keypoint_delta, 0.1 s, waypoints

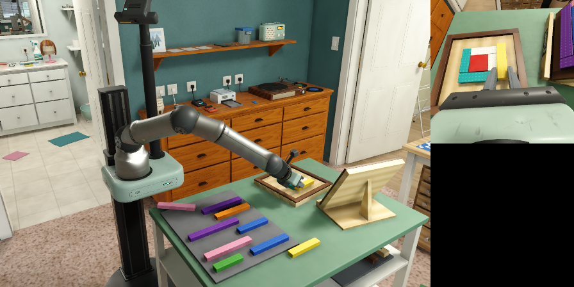R 333 728 1258, 59 65 47, 62 0 -79, 23. Base. Camera 783, -1 40 92, 100 2 0

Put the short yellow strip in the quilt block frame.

R500503501507502489493502507 B500499500
